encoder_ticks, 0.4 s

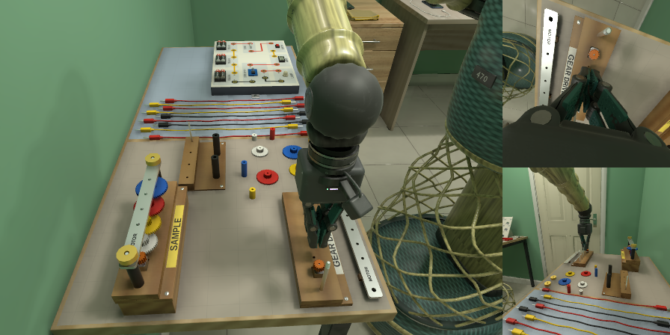R joints 107 1 72 91 -73 -72 2, 650 257 75, 0 0 -100, 99 -13 0, 3. Torso joints 551. Camera 817 577 499, -14 -75 -65, -98 18 1
3266,2063,2864,3087,1223,1225,2068,3,551

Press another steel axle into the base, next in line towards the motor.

3260,2064,2865,3087,1217,1224,2069,0,551
